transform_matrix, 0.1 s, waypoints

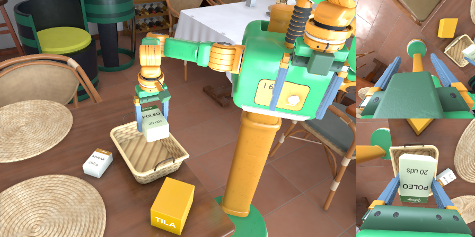R 219 -354 195, 0 1 -100, 62 -78 0, 69. L 330 -5 413, 0 0 -100, 0 -100 0, 80. Camera 819 -141 724, -77 -17 -62, -25 97 4
right matrix: 0.784 0.621 0.001 0.219 0.621 -0.784 0.006 -0.354 0.004 -0.004 -1.000 0.195; gripper: 0.069
left matrix: 1.000 0.000 -0.003 0.330 0.000 -1.000 0.000 -0.005 -0.003 0.000 -1.000 0.413; gripper: 0.080

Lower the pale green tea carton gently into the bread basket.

right matrix: 0.734 0.679 -0.007 0.184 0.679 -0.734 -0.002 -0.383 -0.006 -0.003 -1.000 0.160; gripper: 0.067
left matrix: 1.000 0.000 0.000 0.330 0.000 -1.000 0.000 -0.005 0.000 0.000 -1.000 0.413
